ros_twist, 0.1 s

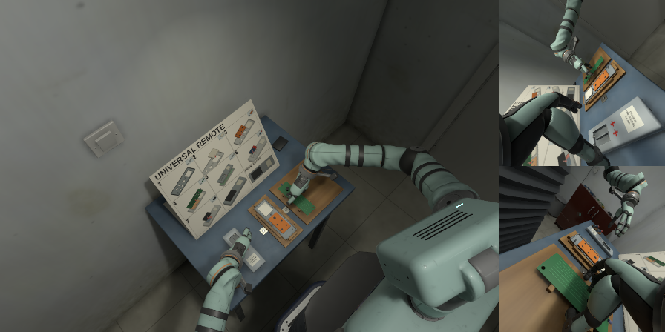R 442 -167 15, 0 0 -100, 0 100 0, 36, tips 13 6 94, 13 72 95, 5 36 62. L 433 111 81, 29 -10 -95, -31 93 -19, 81, tips 13 10 103, 18 -89 104, 3 -89 105. Base. Camera 165 281 1126, 39 -32 -86, -68 -73 -3

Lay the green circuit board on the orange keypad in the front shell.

right_twist: {linear: {x: 0.000, y: 0.000, z: 0.000}, angular: {x: 0.00, y: 0.00, z: 0.00}}
right_gripper: {position: 0.035}
right_thumb: {thumb_x: 0.000, thumb_y: 0.000, thumb_z: 0.000}
right_index: {index_x: 0.000, index_y: 0.000, index_z: 0.000}
right_middle: {middle_x: 0.000, middle_y: 0.000, middle_z: 0.000}
left_twist: {linear: {x: 0.000, y: 0.000, z: 0.000}, angular: {x: 0.00, y: 0.00, z: 0.00}}
left_gripper: {position: 0.081}
left_thumb: {thumb_x: 0.000, thumb_y: 0.000, thumb_z: 0.000}
left_index: {index_x: 0.000, index_y: 0.000, index_z: 0.000}
left_middle: {middle_x: 0.000, middle_y: 0.000, middle_z: 0.000}
cmd_vel: {linear: {x: 0.000, y: 0.000}, angular: {z: 0.00}}
